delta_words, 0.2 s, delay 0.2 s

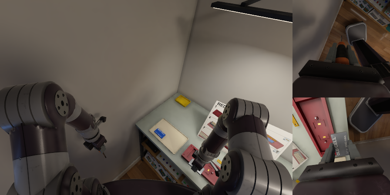R 283 796 246, 0 100 -1, -74 -1 -68, 43. L -233 656 287, 0 100 0, 87 0 -49, 30. Base. Head 4 45. Camera 1771, 0 71 70, 100 0 0

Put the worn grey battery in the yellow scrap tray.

R right 1 tipaway 0 close 10 L right 1 tipaway 0 close 30 B503511531
